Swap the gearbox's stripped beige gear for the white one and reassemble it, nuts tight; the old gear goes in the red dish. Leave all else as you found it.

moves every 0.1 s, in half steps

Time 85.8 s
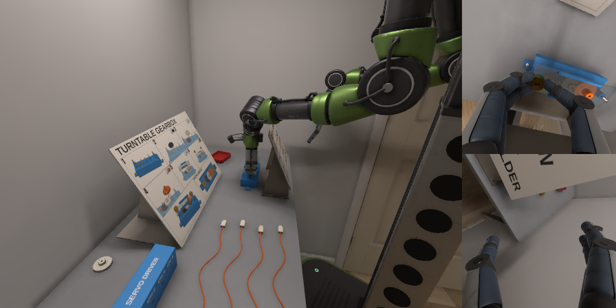C523 R578567480437571531437429532126t500425646i512574647m488574647e678502430 L519592430501600499498501600012t500514645i512485646m488485645e580510355

L501498496502446502500
hold
hold
hold
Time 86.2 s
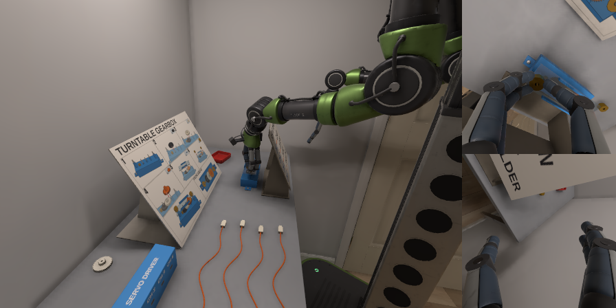C523 R578567480437571531437429532126t500425646i512574647m488574647e678502430 L519592430500600500467500594012t500514645i512485646m488485645e581510353

L500500498
hold
hold
hold
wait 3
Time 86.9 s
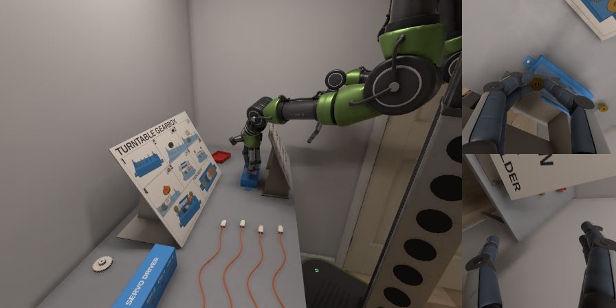C523 R578567480437571531437429532126t500425646i512574647m488574647e678502430 L519592430500600500467500594012t500514645i512485646m488485645e581510353

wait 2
L500498498500502500500t500480491i500516494m500514495
L503498496500512500500t500495498i500504499m500503499
L503498496500544500500t500501500i500499500m500499500
L503498496500578498500t500502500i500498500m500498500
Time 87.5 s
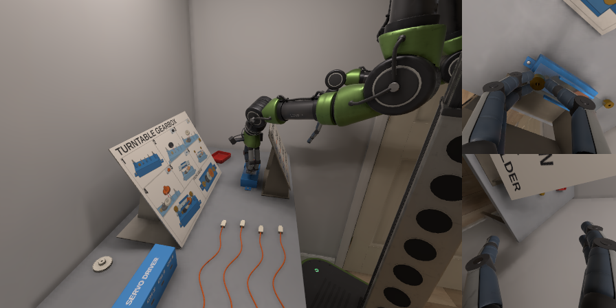C523 R578567480437571531437429532126t500425646i512574647m488574647e678502430 L519592429500600499474501597016t500517645i512484647m488484646e581510353

L502500498500610498500t500502500i500497500m500496500
L502498498502628498500t500504499i500494500m500494500
L504500499502636498500t500505499m500494500
L502498500502640498500t500505500m500497501
